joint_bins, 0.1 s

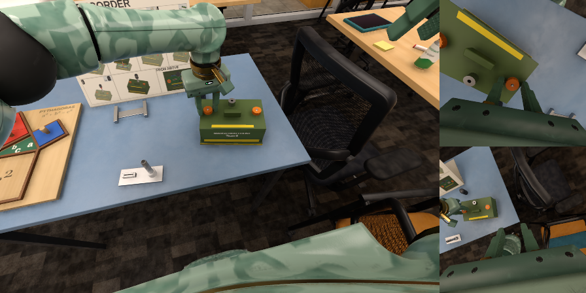R joints 158 75 -98 129 164 -136 -63, 364 -330 358, 34 -5 -94, -17 -98 -1, 34. L joints 110 -8 -110 60 135 -92 99, 543 -68 95, 0 3 -100, -12 99 3, 36. Torso joints 249. Base. Camera 172 -16 469, 53 -13 -84, -23 -97 0

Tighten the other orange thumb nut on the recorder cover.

128 128 128 128 128 128 128 80 126 129 133 129 124 125 109 84 128 128 128 128
